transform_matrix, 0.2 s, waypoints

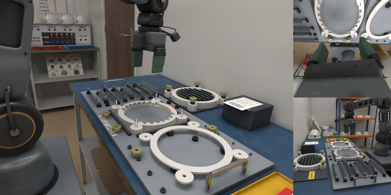R 435 87 998, -6 0 -100, 23 -97 -1, 87. Base. Camera 132 -475 1129, 45 82 -35, 88 -47 3
matrix: 0.972 0.227 -0.062 0.435 0.228 -0.974 -0.004 0.087 -0.061 -0.010 -0.998 0.998; gripper: 0.087
base: 0.000 0.000 0.000

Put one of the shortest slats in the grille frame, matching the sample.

matrix: 0.866 0.482 -0.131 0.445 0.487 -0.873 0.004 0.139 -0.112 -0.068 -0.991 0.974; gripper: 0.052
